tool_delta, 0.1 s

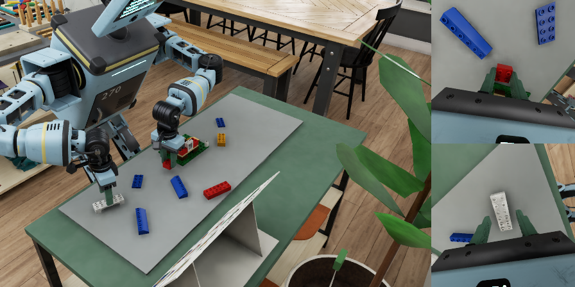R -319 880 879, -1 100 0, -53 0 85, 55. L -134 880 1055, 0 100 0, -86 0 51, 30. Base. Camera 938, 2 60 80, 100 -4 0

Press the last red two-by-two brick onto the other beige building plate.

R500500500 L474509465500500502470 B500500500
